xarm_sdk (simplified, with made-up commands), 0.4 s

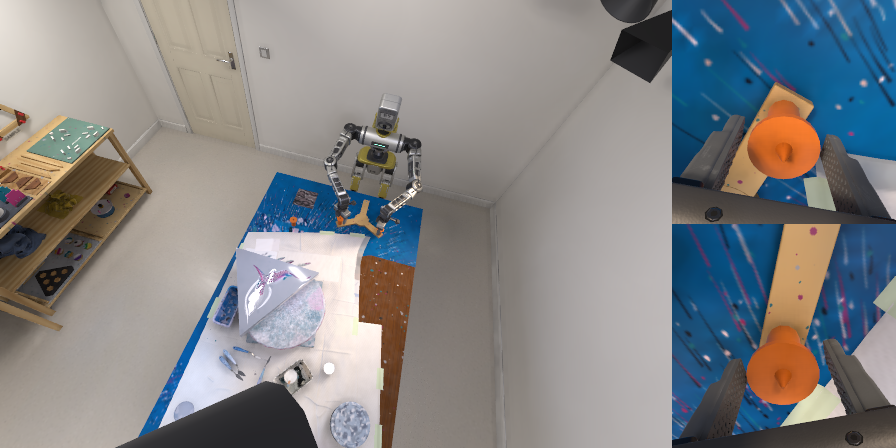R 581 -125 828, 0 0 -100, 55 84 0, 62. L 580 147 828, 0 0 -100, 97 -23 0, 62. Base. Camera 1725 27 2489, -55 -9 -83, -26 96 7
right.set_servo_cartesian([581.2, -124.7, 828.1, -179.9, 0.4, 146.6])
right.set_gripper_position(482)
left.set_servo_cartesian([580.0, 147.4, 828.4, 179.9, 0.1, 77.0])
left.set_gripper_position(483)
base.move(0.0, 0.0, 0.0)

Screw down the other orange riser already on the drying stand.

right.set_servo_cartesian([581.1, -125.1, 827.9, -179.9, 0.1, 169.2])
right.set_gripper_position(69)
left.set_servo_cartesian([580.0, 147.5, 828.8, 179.9, 0.2, 99.5])
left.set_gripper_position(103)
base.move(0.1, 0.0, 0.0)
